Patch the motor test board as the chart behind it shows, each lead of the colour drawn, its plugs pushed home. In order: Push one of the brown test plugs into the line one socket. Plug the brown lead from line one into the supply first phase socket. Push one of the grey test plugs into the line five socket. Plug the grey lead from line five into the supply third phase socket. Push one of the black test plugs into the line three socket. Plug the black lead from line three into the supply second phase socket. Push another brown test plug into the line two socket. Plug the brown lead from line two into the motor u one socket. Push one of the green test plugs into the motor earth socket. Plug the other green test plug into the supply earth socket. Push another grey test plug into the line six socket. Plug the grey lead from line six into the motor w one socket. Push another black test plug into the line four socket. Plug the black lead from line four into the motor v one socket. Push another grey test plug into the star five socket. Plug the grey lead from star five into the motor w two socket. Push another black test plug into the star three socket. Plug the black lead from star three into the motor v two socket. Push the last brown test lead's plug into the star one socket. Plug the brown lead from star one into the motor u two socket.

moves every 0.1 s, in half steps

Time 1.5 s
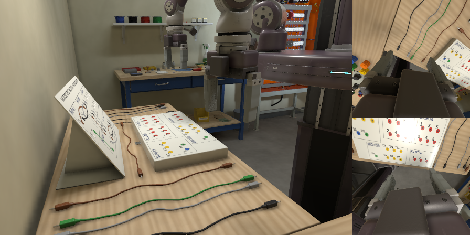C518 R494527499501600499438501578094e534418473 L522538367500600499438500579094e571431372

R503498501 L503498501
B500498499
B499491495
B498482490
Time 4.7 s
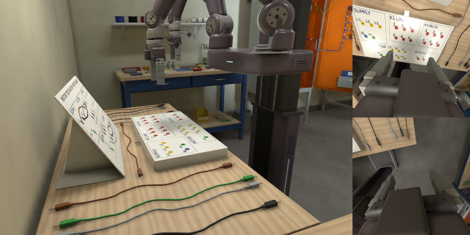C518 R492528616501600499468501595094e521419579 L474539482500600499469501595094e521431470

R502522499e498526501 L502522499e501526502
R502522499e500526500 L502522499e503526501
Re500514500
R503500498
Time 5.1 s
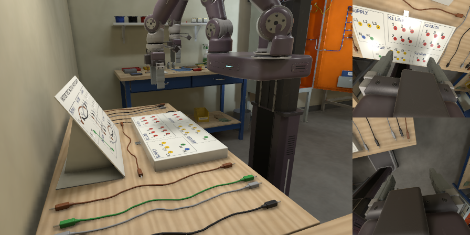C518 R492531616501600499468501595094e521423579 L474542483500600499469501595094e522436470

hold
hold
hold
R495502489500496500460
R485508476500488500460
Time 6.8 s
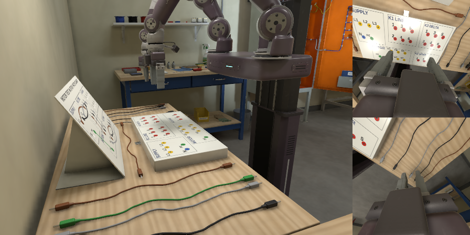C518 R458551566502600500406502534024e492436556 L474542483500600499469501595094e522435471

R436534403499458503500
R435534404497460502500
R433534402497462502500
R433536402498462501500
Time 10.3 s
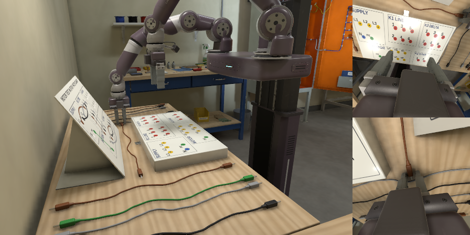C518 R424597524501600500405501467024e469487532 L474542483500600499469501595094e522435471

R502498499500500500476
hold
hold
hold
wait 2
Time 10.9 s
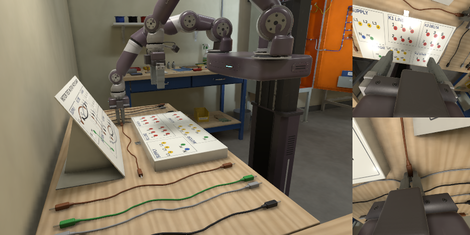C518 R424597524501600500405501467012e469487532 L474542483500600499469501595094e522435471

R503486501 L506496499503502501460
R503472501501500502500 L511494498507506500460
R503450498505500509500 L518488496513510502460
R508434498509500515500 L525484492518514503479
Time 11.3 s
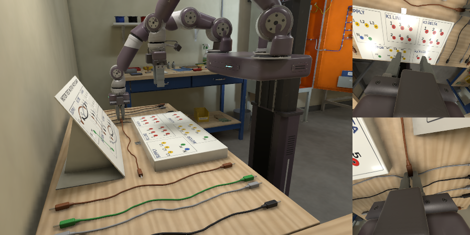C518 R424592524498600502405499467012e470481531 L476541483500600504473496596052e523434469

R519420493510502524500 L533482489524520502500
R534416486509500530500 L538478489528522499500
R551420476499500529500 L539476490529522501500
R566428467487498524500 L538478493529522501500
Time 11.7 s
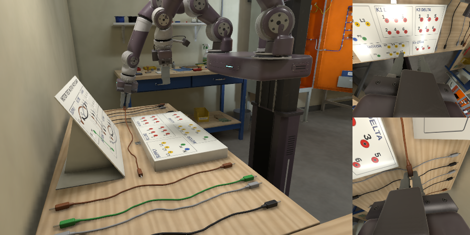C518 R432573520476597504408479468012e479460527 L484537480501597526489475596040e528429462

R576432463475500517500 L538478493529524501500
R580436463467502511500 L537476492529524501500
R580438463462502507500 L539476490527524502500
R584440461457504503500 L537478492527522502500
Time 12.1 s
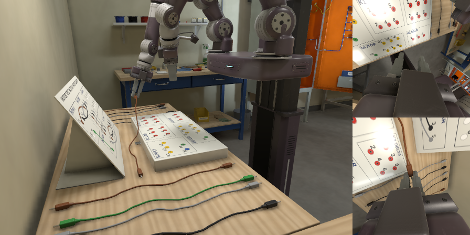C518 R445561514468593485410465474012e491443530 L491533479505591542504458590040e532427455

R589450458453506496500 L532482495524520502500
R593460457451506488500 L525488499522518501500
R597474455447508483500 L516500507514512501500
R601486455446510477500 L506510513509506499500
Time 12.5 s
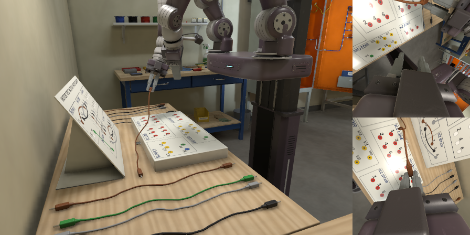C518 R467552503473584452406466495012e494434533 L496531479510583555515444581040e532428451

R603492454443514472500 L498518515
R600494456444514469500 L492522517500502500500
R588494460451514469500 L492522517
R575494469456512470500 L493518516
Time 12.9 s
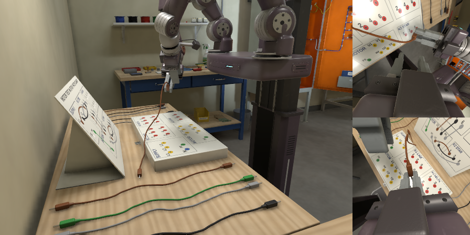C518 R487550495483566427402490514012e488442536 L494536483512582556516443581040e528431452

R554496477469510479500 L497512511
R532498487480506486500 L499506505
R516500495491502494500 L501502502
R506500499
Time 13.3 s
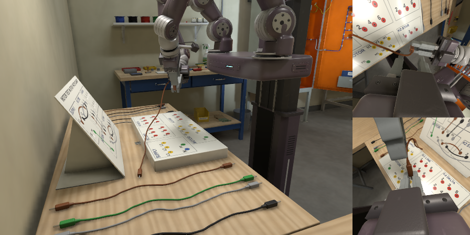C518 R493550492485558420402501518012e484449537 L493537484511582556516443581040e526433453

R503500498
R502500499 L503498501
hold
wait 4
L504498500
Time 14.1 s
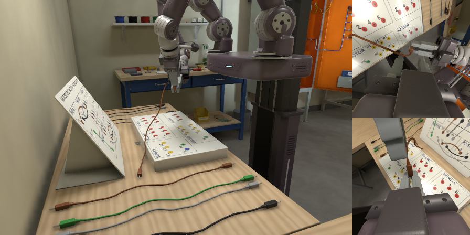C518 R493550492485558420402500518012e484450537 L493537484511582556516443581040e526433453

hold
hold
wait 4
L502504503
L498512508
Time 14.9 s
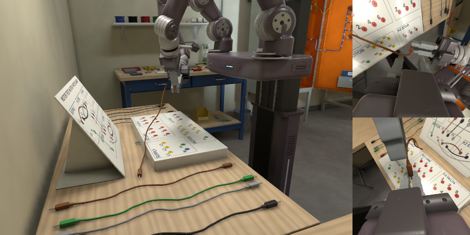C518 R493550492485558420402500518012e484450537 L493537484511582556516443581040e526433454

L495522515
L492530521501500502500
L492532521
L497526518
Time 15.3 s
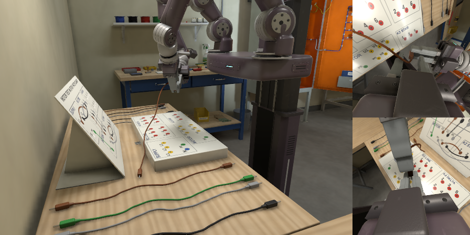C518 R493550492485558420402500518012e484449537 L492543488511582556516443580040e522437456

L500516512
L501508506
L502502503
L503500501
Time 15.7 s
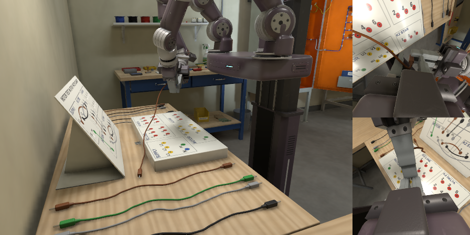C518 R493550492485558420402500518012e484450537 L491546490511582556516443580040e521439457

hold
L503500501500500500460
L503498501
hold
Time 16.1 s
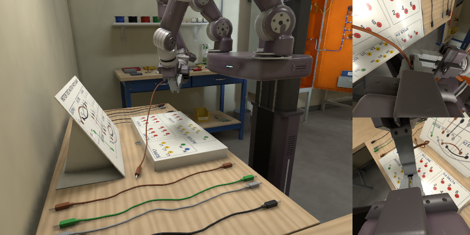C518 R493550492485558420402500518012e484450537 L491546490511582556516443580012e521439457

hold
hold
hold
hold
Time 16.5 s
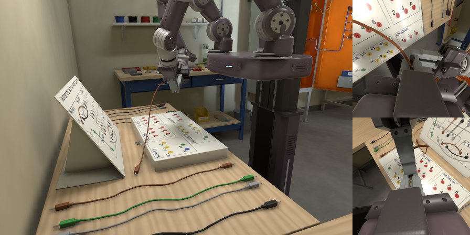C518 R493550492485558420402500518012e484450537 L491546490511582556516443580012e521439457

hold
hold
hold
R503498501500500500518
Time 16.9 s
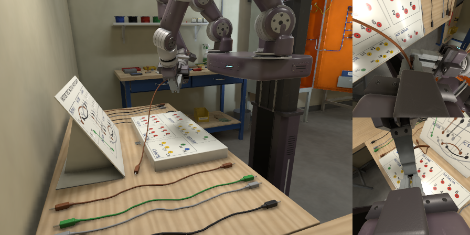C518 R493550492485558420402500518012e484450537 L491546490511582556516443580012e521439457

hold
hold
hold
R503498501
R504492507
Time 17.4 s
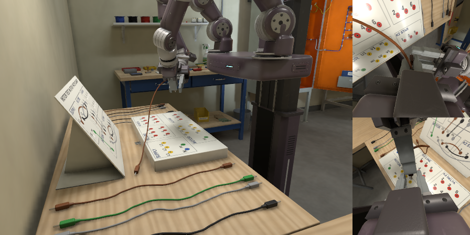C518 R493550492485558420402501518030e484449537 L491546490511582556516443580012e521439457

R504486518 L501500497
R500480535509500499500 L497504490494500501500
R493480551519502500500 L489510478486500504500
R480486559535504500500e559424516 L477520458474500507500
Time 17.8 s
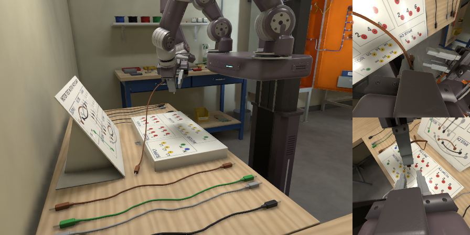C518 R492546501485565426402499519030e488442544 L489548487510586550517449584012e520439457

R467496562547508497500e579418492 L463528439460500508500
R457502564558516495500e582426473 L452536421450500510500
R453504569563524492500 L448542415448500511500
R453502573561532489500 L448546419452500510500
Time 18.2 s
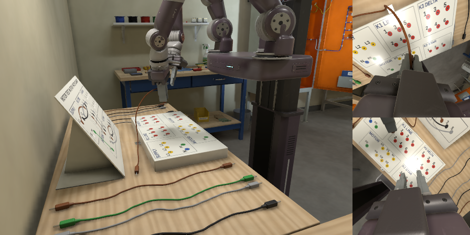C518 R483547515481590460405493530030e502428541 L479556471505598520519480596012e517442458

R456500574555540487500 L456552431460500511500
R460498573548548487500 L466558448470500509500
R464498571541554487500 L477560462482500504500
R468496566531560486500 L485556476490500503500
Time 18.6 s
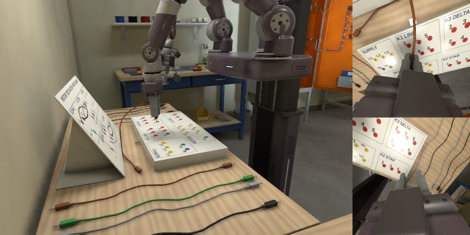C518 R474547530484599497420489558030e505424537 L472568461501600501520498598012e510451459

R469496561522562486500 L493546485495500503500
R472496554510564485500 L499530494
R474496546498562485500 L502514499498500501500
R477496540490552487500
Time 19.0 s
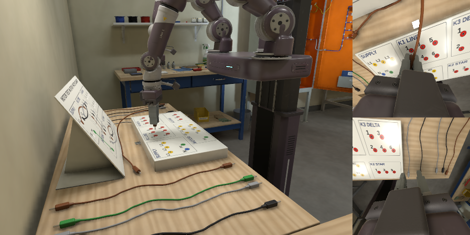C518 R468547541496600505452493587030e498425540 L471574459500600500520500598012e507457458

R479496534488540491500 L503500501
R485498525491526496500
R490498515496514498500
R495498508
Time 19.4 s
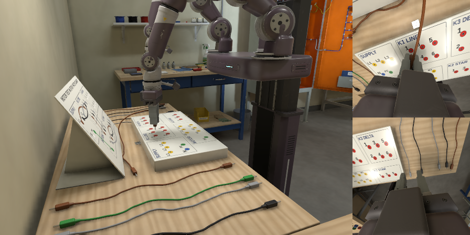C518 R465547546500600500466500594030e495426545 L471574460500600499520501598012e507457459

L503498498
hold
hold
hold
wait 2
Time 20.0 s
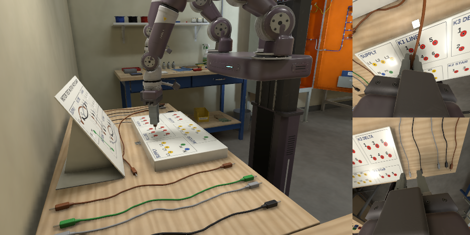C518 R464547546500600500467500594030e495427546 L472574460500600500520500598012e507457459

L502508499
L502520499500498500500
L502524499
L502522499
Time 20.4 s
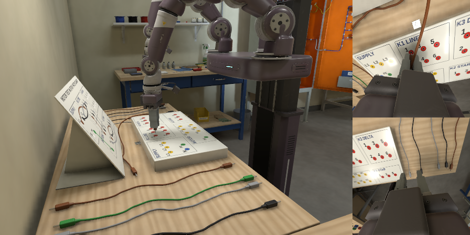C518 R464547546500600500467500594030e495427546 L471578459500600500519500598012e506460459

L499518498
L499514498
L500508500
L502508499
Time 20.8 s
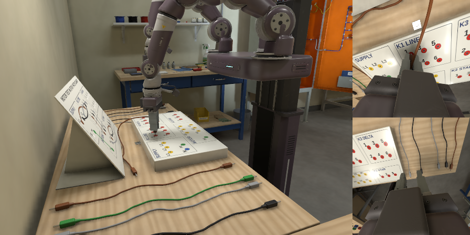C518 R465547546500600500467500594030e495427546 L471581459500600499519501598012e505462459

hold
hold
hold
hold
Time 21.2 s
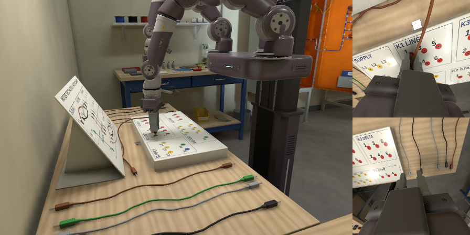C518 R464547546500600500467500594030e495427546 L471581459501600500519500598012e505463458

hold
L502510499
L502518499
L502522499
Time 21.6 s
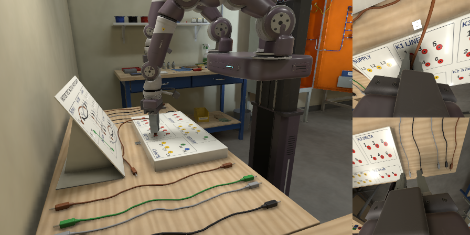C518 R465547546500600500467500594030e495427546 L471583459501600499519500598012e504464459

L502522499
L502522499
L502516499
L502518499
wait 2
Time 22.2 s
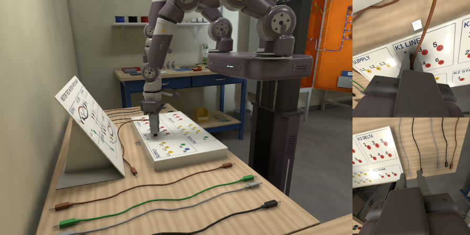C518 R465547546500600500467500594030e495427546 L471584459501600499519501598012e504466459

L502508499
L502500499
L502498499
hold
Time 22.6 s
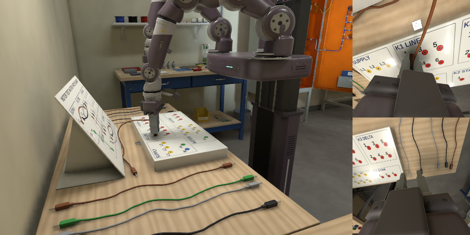C518 R464547546501600500467500594030e495427546 L471584459501600500519500598012e504465459

hold
hold
L502498499500500500512
hold
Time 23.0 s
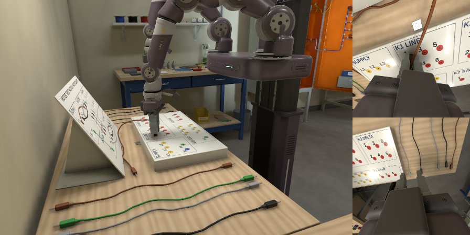C518 R464547546500600500467500594030e495427546 L471584460500600499519501598012e504465459

L502498499
hold
L502496499
L502488499
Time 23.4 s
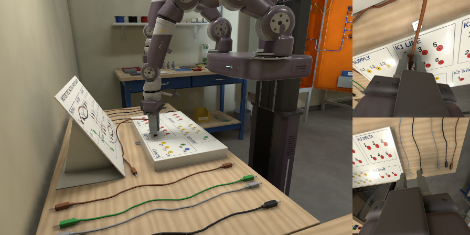C518 R464547546500600500467500594030e495427546 L471584459501600499519500598024e504465459

L502476499
L503456501
L503436498500502500500
L501428486500506500500
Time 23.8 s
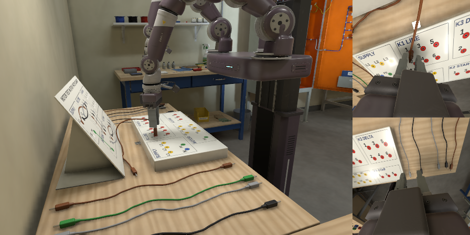C518 R464547546500600500467500594030e495427546 L471577460500600499519501598024e507458459

R503498498 L497432469500514500540
L495450442500526500540
L492470418500538500540
L490488399500548500537
